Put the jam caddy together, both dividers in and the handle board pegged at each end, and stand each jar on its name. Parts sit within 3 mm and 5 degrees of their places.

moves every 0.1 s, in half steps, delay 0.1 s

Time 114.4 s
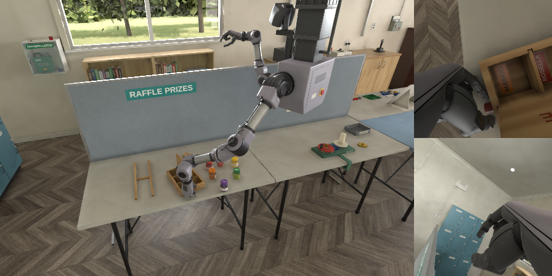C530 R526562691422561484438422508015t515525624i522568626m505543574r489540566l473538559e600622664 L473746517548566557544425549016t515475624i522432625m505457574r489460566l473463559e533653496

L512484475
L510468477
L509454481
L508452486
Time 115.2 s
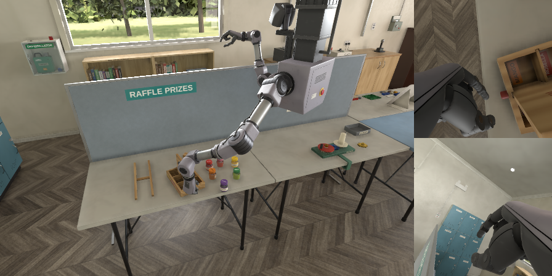C530 R526562691422561484438422508015t515525624i522568626m505543574r489540566l473538559e600622664 L476733511548566557544425549016t515475624i522432625m505457574r489460566l473463559e534638479

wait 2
Lt500501500i500498500m500500501
Lt499509501i501489502m500499512
Lt499522502i502479502m500486535
Lt500530500i503470500m500456547
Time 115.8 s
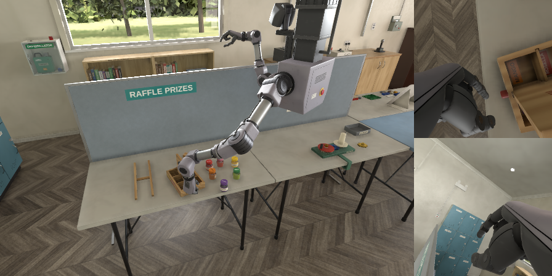C530 R526562691422561484438422508015t515525624i522568626m505543574r489540566l473538559e600622664 L476733511548566557544425549025t515480625i523425627m505457582r489460566l473463559e534638479

Lt501527497i503474497m500443536
Lm500455515
Lt500507498m500476501
hold
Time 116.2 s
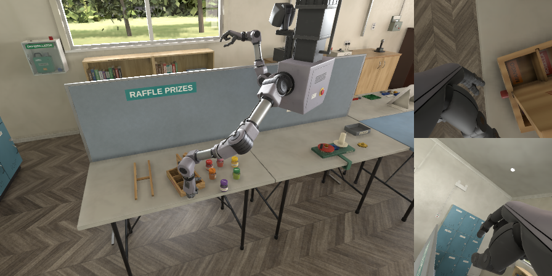C530 R526562691422561484438422508015t515525624i522568626m505543574r489540566l473538559e600622664 L476733511548566557544425549096t515511624i526395625m505400626r489460566l473463559e534638479

hold
hold
L487484502503508503500t500497501i500503501m500504500
L472464504504516504500t500494501i499507501m500508500
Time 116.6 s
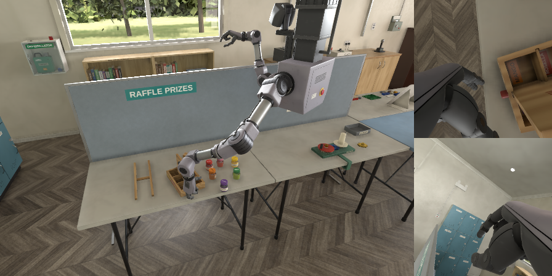C530 R526562691422561484438422508015t515525624i522568626m505543574r489540566l473538559e600622664 L476733511549566557545425549096t515512623i526395624m505394625r489460566l473463559e533637479

L455444508506524508500t500491501i499510501m500510500
L444430511509532511500t500490500i499510500m500511500
L436416520512540514500t500490500i499509500m500511500
L435406533513548515500t500489500i499510500m500511500
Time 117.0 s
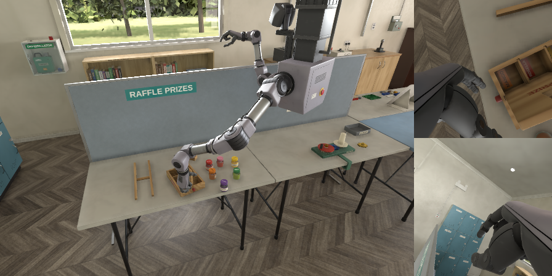C530 R526562691422561484438422508015t515525624i522568626m505543574r489540566l473538559e600622664 L466720513555567550559426534079t515501624i525407626m505407625r489460566l473463559e526630481

L447412552515556519500t500494500i500504500m500505500
L468430568515560522500t500495500i500503500m500504500
L491452581517560523500t500499500i500499500m500501500
L510468593518560525500t500495500i500502500m500503500r500500499l500500499
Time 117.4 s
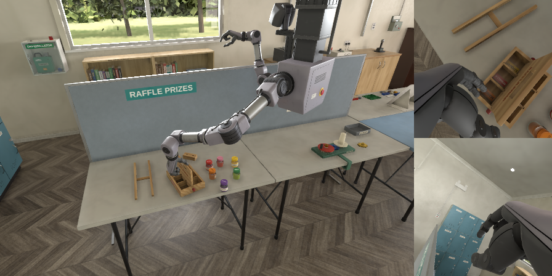C530 R526562691422561484438422508015t515525624i522568626m505543574r489540566l473538559e600622664 L457702525562571532576435496063t515492624i524414626m505415625r489460566l473463559e521627484

L532488595517558526500t500499500i500500499m500501500r500499500l500500501
L550504597518558528500i500499500r500499500
L563522591518556528500t500495500i500502500m500502500r500500499l500499500
L576534586517556529500t500499500m500500501r500501500l500500499
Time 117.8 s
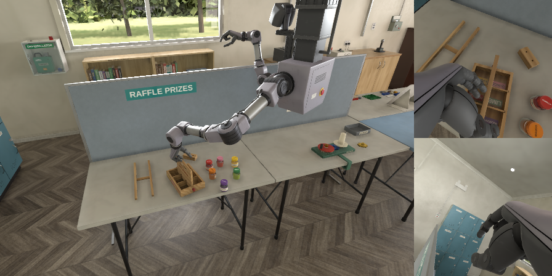C530 R526562691422561484438422508015t515525624i522568626m505543574r489540566l473538559e600622664 L464701545557581514576454454060t515490624i524413625m505417625r489459566l473463560e523630484

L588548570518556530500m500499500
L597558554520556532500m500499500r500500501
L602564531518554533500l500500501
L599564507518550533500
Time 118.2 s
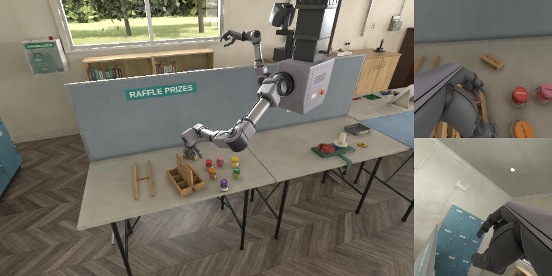C530 R526562691422561484438422508015t515525624i522568626m505543574r489540566l473538559e600622664 L484712558540591504556479420058t515489624i524416625m505416625r489460566l473463559e534639480

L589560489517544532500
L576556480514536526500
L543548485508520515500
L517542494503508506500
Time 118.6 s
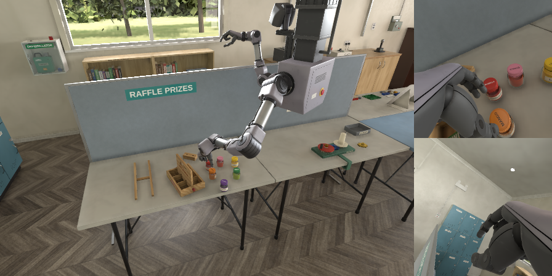C530 R526562691422561484437422508015t515525624i522568626m505543574r489540566l473538559e600622664 L501725556521598506532499405058t515489624i524416625m505416625r489460566l473462560e546643475

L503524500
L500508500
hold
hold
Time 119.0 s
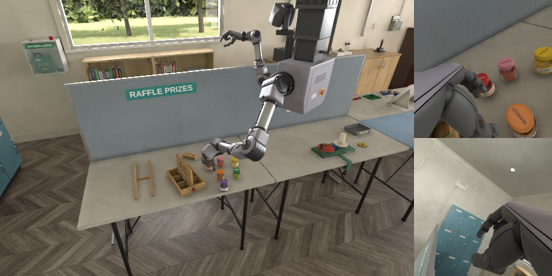C530 R526562691422561484438422508015t515525624i522568626m505543574r489540566l473538559e600622664 L502730556520598506530500405058t515489624i524416625m505416625r489460566l473462560e548646477

L513486498
L527474495
L546482488
L557498488
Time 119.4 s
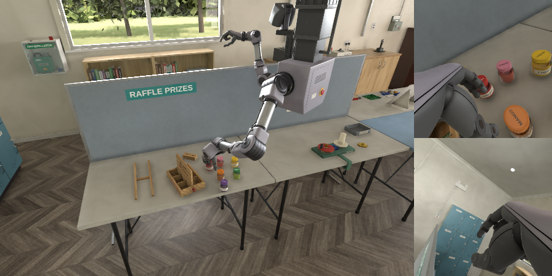C530 R525562691422561484438422508015t515525624i522568626m505543574r489540566l473538559e600622664 L506726555520598506530499405058t515489624i524416625m505416625r489460566l473462560e548640472

L550514489
L532524494
L515518498
hold
